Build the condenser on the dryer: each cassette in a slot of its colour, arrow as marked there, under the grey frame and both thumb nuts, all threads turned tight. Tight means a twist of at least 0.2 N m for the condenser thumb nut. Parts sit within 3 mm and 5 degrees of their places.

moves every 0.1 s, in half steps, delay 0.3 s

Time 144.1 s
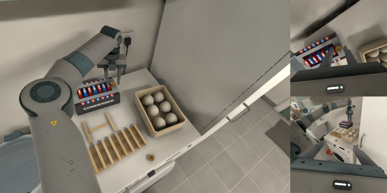C552 R639590286412544519536534587128e724631233 L477649381500600499599500516044e452580299

L526488452500476500500
L539494433500464500500e460488470
L547496417501456498500e452482464
L553498409501452498500
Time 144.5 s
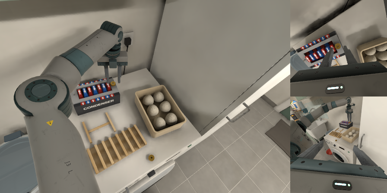C552 R639590286412544519536534587128e724631233 L478644379500600500598500520044e451578298

L557500405500452500500
L557500405500450500500
L557502405498450499500
L557504405498450499500
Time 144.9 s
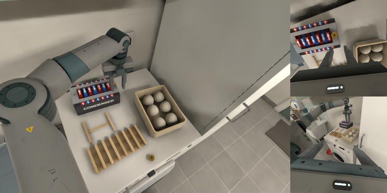C552 R639590286412544519536534587128e724631233 L486643366500600501591500542044e444575293

L557510405498450499500e483492483
L557518405498450499500e487492487
L557524405498450499500
L557528405498450499500
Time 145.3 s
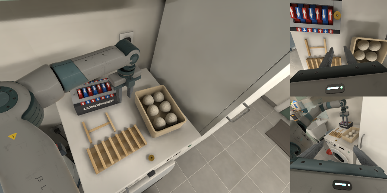C552 R639590286412544519536535587128e724631233 L495644351500600501576500565044e438574288

L557530405498450499500
L557530405498450499500
L557530405498448499500e509498508
L557528405500448497500
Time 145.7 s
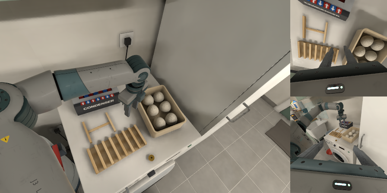C552 R639590286412544519536535587128e724631233 L506648335500600501553499585044e436573286

L557528405500450497500
L557528405498450499500
L557530405498450499500
L557530405498450499500
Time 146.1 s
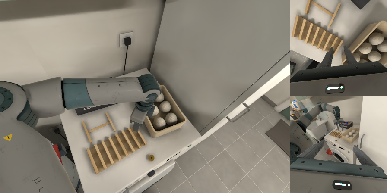C552 R639590286412544519536535587128e724631233 L514653322500600501530499595044e437572287

L557530405498450499500e540504533
L554528408498452499500e546504535
L547528420498458499500e545506534
L537528435498466499500
